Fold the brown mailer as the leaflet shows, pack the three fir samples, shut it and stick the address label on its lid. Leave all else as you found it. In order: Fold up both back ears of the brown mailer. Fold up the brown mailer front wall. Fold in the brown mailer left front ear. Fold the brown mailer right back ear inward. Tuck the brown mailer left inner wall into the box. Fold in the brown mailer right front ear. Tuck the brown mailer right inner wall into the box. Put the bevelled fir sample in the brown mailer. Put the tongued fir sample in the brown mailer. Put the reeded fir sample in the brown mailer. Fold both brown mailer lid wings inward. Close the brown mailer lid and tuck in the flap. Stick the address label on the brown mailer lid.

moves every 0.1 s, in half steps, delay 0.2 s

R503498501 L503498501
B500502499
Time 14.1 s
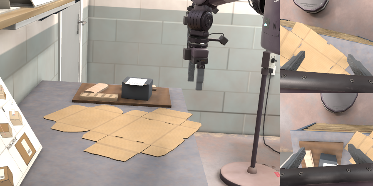C515 R560573737500600500512500401110e600478796 L552589620500600500512500401110e612497582

B501507495
B502515489
B502523483
B503530479
R504498492 B504537474
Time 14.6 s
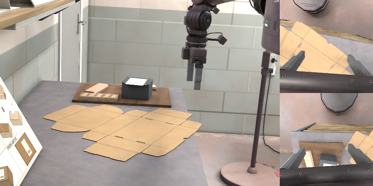C515 R562573736500600500509500400110e603478792 L550589618500600500509500400110e609497578

B505543470
L501500497 B506548466
B507552463
B507556459
B508559457
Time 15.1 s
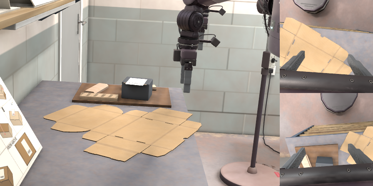C515 R566573724500600500499500400110e611478779 L542589609500600500499500400110e598497565

B509562456
B509563456
B508563455
B508563454
B508562455
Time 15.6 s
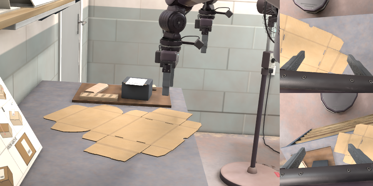C515 R570573706500600500482500402110e624478753 L527589596500600500482500402110e575497544

B508560457
B507556460
B507552463
B506548466
B505542469
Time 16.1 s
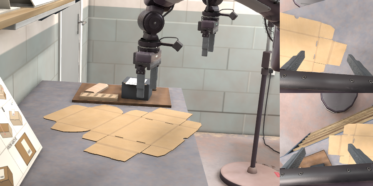C515 R571573688500600500466500406110e632478726 L510589587500600500466500406110e549497528

B504536473
B504530479
B503523484
B501516489
B500508494
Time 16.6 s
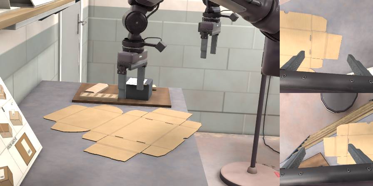C515 R570573676500600500457500410110e635478705 L499589582500600500456500410110e529497518

hold
hold
hold
hold
hold
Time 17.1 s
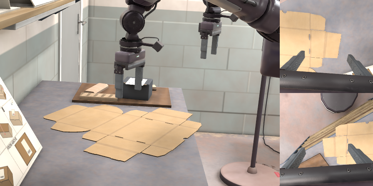C515 R570573676500600500456500410110e636478703 L498589582500600500455500410110e527497518

hold
hold
hold
hold
hold
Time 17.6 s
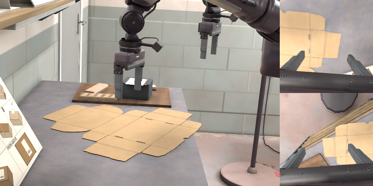C515 R570573675500600500456500410110e635478703 L498589582500600500456500410110e527497518

R525516513500500500460 L484512514502500499460
R549532526500500500460 L466526530502500499460
R568546538498500501460 L452536546504500499460
R579554547 L443540555506500498500
R586556547499500503460 L439544558506500498460
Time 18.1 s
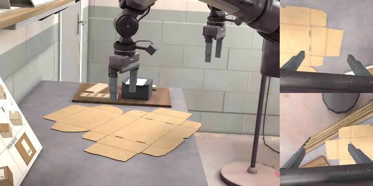C515 R578580680500600500456500410097e644483707 L491594588501600502456502410106e524500525

R582552542501500502460 L442544553504500501460
R565542531500500500472e561552507 L456538538504500501463
R548530522e542536500 L470532523
R540522518 L475530513
R538522519e542556500 L477530512504500499500
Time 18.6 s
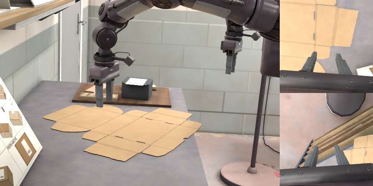C515 R596592691499600498456498410040e662499712 L478605600503600505456506410041e520507540

R538522519e535528492 L483528512
R538522519e529488486 L488526508
R542522518e521462480 L491522503503500501500
R541522516500500500500e518458479 L494522500
R541524516 L492522501
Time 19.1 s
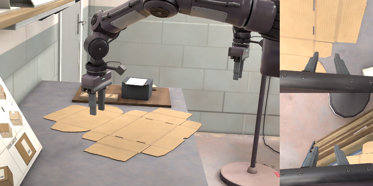C515 R605599696499600498456498410040e674507710 L472613604504600506456507411040e519513548

R551536525498500501500 L496514499
R562548534
R519536513
R452514476
R439500468498500501500 L499500498
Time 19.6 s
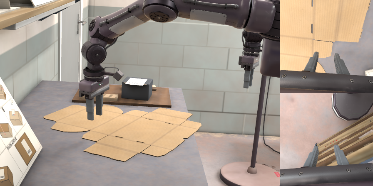C515 R618609703499600497456497410040e678494704 L471616604504600507456508411040e519516551

R464496481
R484496489
R489496491
R490496491
R489496491
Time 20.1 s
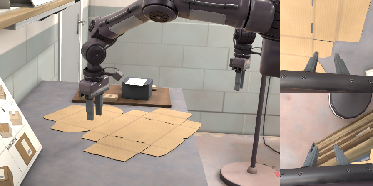C515 R606609698499600496456496410040e675509710 L471617604504600507456508411040e519516551

R487498492 L501500497
R489498491
R489498491
R489496491
R490496491
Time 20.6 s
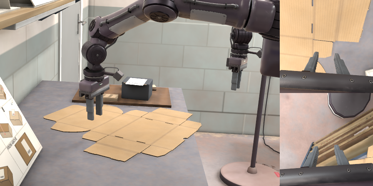C515 R603609696499600496456496410040e673518712 L471617604503600507456508411040e519516551

R490498491e487532504 Le503504508
R488498489e485522507
R484496491501500502500e480516509
R484498489e476512510
R479496488e470508512
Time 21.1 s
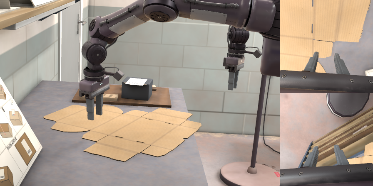C515 R599609694498600496456496410040e670527714 L471617604503600507456508411040e519516551

R477494489e464504512
R477494489e466502511
R478496486e465504510
R478496486e467504509
R478496486e467500509
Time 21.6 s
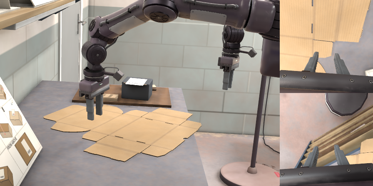C515 R593608692498600496456496410040e664528716 L471617604503600507456508411040e519517550

R478496486e465500508
R461494479498500501500e446500510
R431492464e411502511
R406490458e380494507
R397492457498500501500e377476499
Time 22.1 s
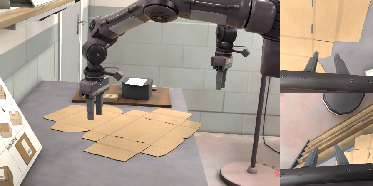C515 R584607687498600495456495411040e654528718 L471616604503600507456508411040e519517550

R397496465e385466490
R397502478e389462478
R398508490e398462473
R398512503499500503500e409480467
R397518514e413500462
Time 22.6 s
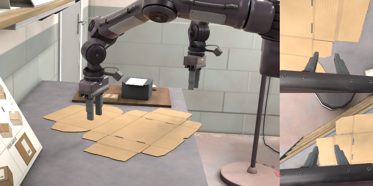C515 R553607679498600494456494411040e618519714 L471616604503600507456508411040e519516550

R400522521499500503500e418512458
R401524525e418512450
R401526527499500503500
R409522524
R424520519
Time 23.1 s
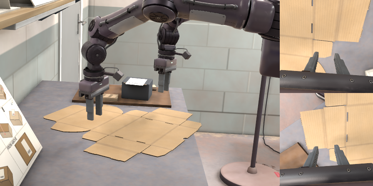C515 R527613684497600493456492411040e600520705 L471617604503600507456508411040e519516550

R449512513
R480506504
hold
hold
hold
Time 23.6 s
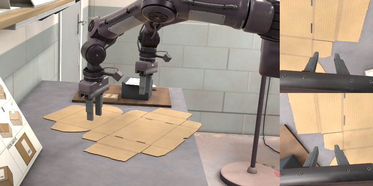C515 R511617687497600493456492411040e586524692 L470617604503600507456508411040e519516550

hold
hold
R508498497 L505498496
hold
hold
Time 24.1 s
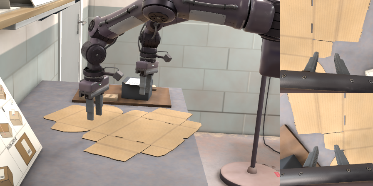C515 R512617687496600493456492411040e586524692 L471617604504600507456508411040e519516550

hold
hold
R499530496498500501500 L500530500502500499500
R496562495 L497562499
R496578493 L496578499
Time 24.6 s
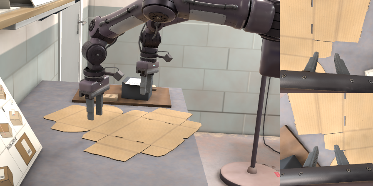C515 R512617687496600493456492411040e586524692 L471617604503600508456508411040e519516549

R494574494 L494574500500500500500e509568539
R500558494 L500558500
R503536495 L506538498
R502516493 L508516506
R500512487 L512512511
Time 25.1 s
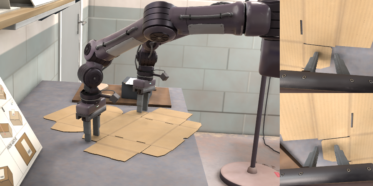C515 R510635686496600492456491411040e582535685 L469636604504600508456509411040e520530556

R497512480 L516512516
R494510475 L518510521
R494502475 L518500521
R497490480 L516490516
R499478485493500504500 L509478508507500496500
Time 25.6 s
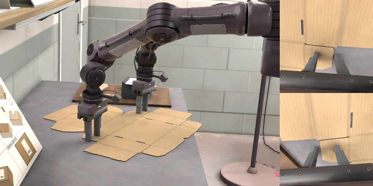C515 R509636685497600494455494411041e580536681 L470636606503600506456506411041e520531559

R499466484491498505500 L510464509509500495500
R499458479487498506500 L515456514513500496500
R495454472484500508500e509478514 L520454521516500492500
R489452461480500509500 L524452532520502489500
R481452451477498512500 L528454545523502488500
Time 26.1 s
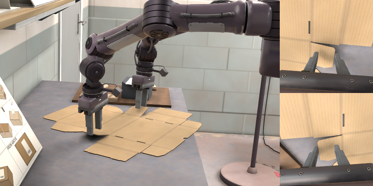C515 R508629683494599489456487411041e582533686 L471629607505599512457513411041e519528554

R474462437473498513500 L535462560527502487500
R469476426471498514500 L541476571528502484500
R466502419467498515500 L545500578530502482500
R467528420467498513500 L542528574530502482500
R474554435472500510500 L536554562527500485500e507550508
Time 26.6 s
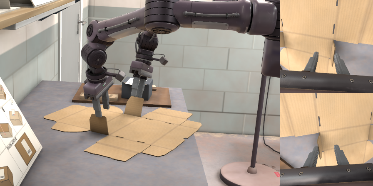C515 R502616670483594470459465416040e585529690 L477616620515594532459535416039e518524549

R475560449476500510500 L525558549523500488500
R486538465483500512500 L522536533518500492500
R501532477486500509500 L520532516515500495500
R506518487 L515518508
hold
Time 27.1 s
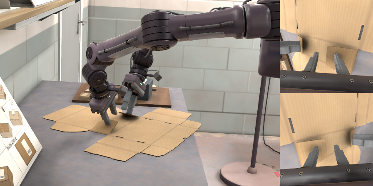C515 R495628657476583450463445425040e584540687 L483628633525583550463556425040e520535551

hold
hold
R504488501504500499500 L501472496491500503500
R504476501508500497500 L502444493484500508460
R504462501509500497500 L511436484483508512500
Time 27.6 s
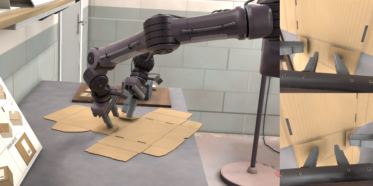C515 R495629656475582448464443426040e584543685 L484629634526582551464557426040e520538552

R508456499513500494500 L525448473485518513500
R513458500515500493500 L532464464490526514500
R520466496516500492500e489466499 L539478459494532513500
R528478495518500490500 L545486457495536510500e498468482
R535490492518500490500 L548492461495536510500e499472484
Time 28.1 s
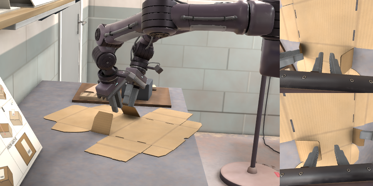C515 R497619656480589460461455420040e584534688 L490615627522591535444541428001e518525544

R539500489516500492500 L550496468495534510500e500478487
R539504489516500492500 L554500471495534510500
R533510491518500490500 L555502475498536511500
R527518491518500490500 L558506478498536511500
R520524489518500490500 L558508478495534510500
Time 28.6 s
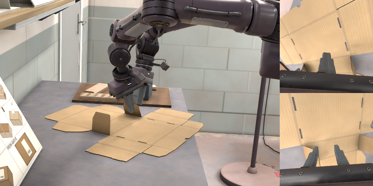C515 R505618654487596474458471414040e584531690 L502615618522594525421533447000e518519539

R516528490516500492500 L557508476495534510500
R510534492516500492500 L558506478496536512500
R508536493518500492500e468508443 L560506478496536512500e500484506
R508534493518500492500 L560506478495536510500e499484511
R508530493515500493500 L558506478497534509500e500488513
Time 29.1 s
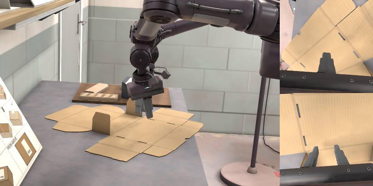C515 R508626651495599490456489411040e579532682 L517617613518597515405521476000e519516536

R507526496509500495500 L558508478498534511500
R504518499 L558508478496534512500
R504516501 L559508480496534512500
R505514503 L559508480496536512500
R504514501 L554512480495536510500
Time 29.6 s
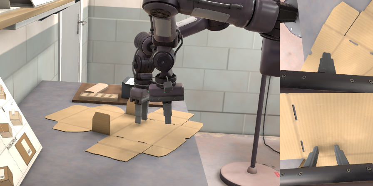C515 R509634650500600499456499410040e575534671 L533619606511599506401511508000e519512538

R504514499 L547520482495534510500e501500534
R504520499500500500500 L537534485497532509500e501508540
R504526499 L526540489497530509500
L511526496497518505500
L502510499
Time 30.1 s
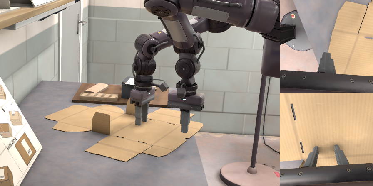C515 R509635650500600500456500410040e574536670 L546625602502600501408502540000e519512546

L498500501500500500500
hold
L500502500
L504520501e497526499
L507538502501502502500e496550495
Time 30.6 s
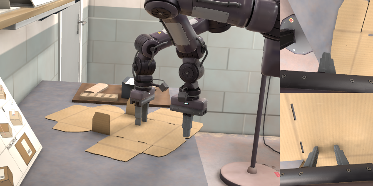C515 R509635650500600500456500410040e574536669 L547628601500600500410500544000e519514549

L504540501e497542499
L501530502e500524506
R504528499 L493516504e500508506
L489508506e498504501
L482502510e501500502
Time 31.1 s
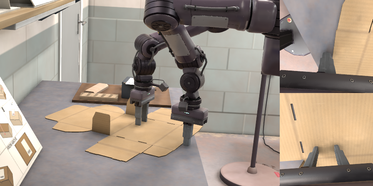C515 R509635650500600500456500410040e574536669 L548636601500600500411500545000e518522549

L480500511e501498502
Re499516496 L484490508e499490498
L485478507
L483460512504498505500
L481452513504498507500
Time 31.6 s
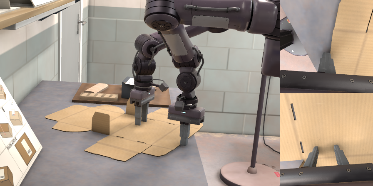C515 R509635650500600500455500411040e574536669 L545635602501600499411501545000e518522550

L500476506503500503500
L521510495501500497500
L527534491
L513540494
L493524504e499510511
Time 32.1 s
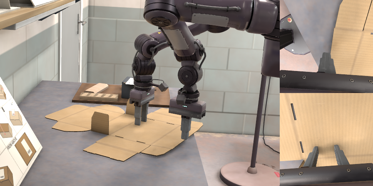C515 R509635650500600500455500411040e574536669 L546631602500600500411500545000e518519548

L480504511
L482482510502500506500
L488468508506500511500
L484460510511500520500
L477458512515500527500
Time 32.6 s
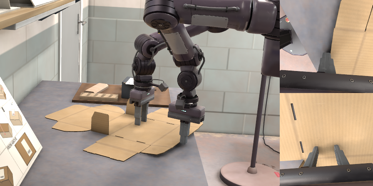C515 R509635650500600500455500411040e574536669 L545633603497600501411497545000e518521549

L464454518514500529500
L450452527513498527500e503468503
L434460537511498521500e504466499
L423474541510498518500
L424492538506500513500
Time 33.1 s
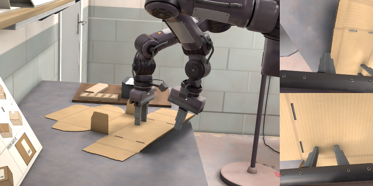C515 R509635650499600500455500411040e574536668 L537622606476596512414473543000e519514548

L432506536503500508500
L443518530
L453524524
L465528516499500498500
L474528511499500496500
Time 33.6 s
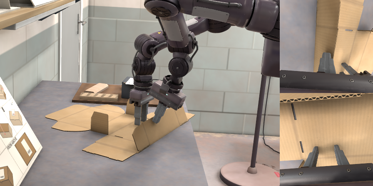C515 R509635650500600500455500411040e574536669 L520622615469594516416465542000e519513548

L480528509497500497500e501512515
L481532506497498497500e501514521
L483534506
L485538505
L486542503
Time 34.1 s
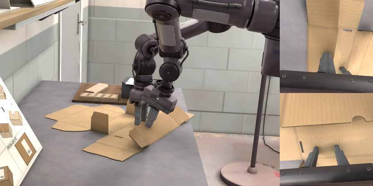C515 R509635650499600500455500411040e574536668 L515627618472595515415468543000e519516551

L488544502e499534504
L490542501e497534505
hold
hold
hold
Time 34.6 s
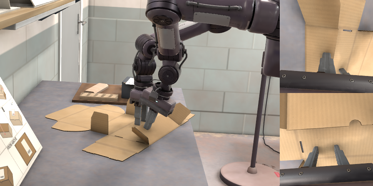C515 R509635650499600500455500411040e574536668 L513630619471594515416467542000e519520551

hold
hold
hold
hold
L512500485496502495500
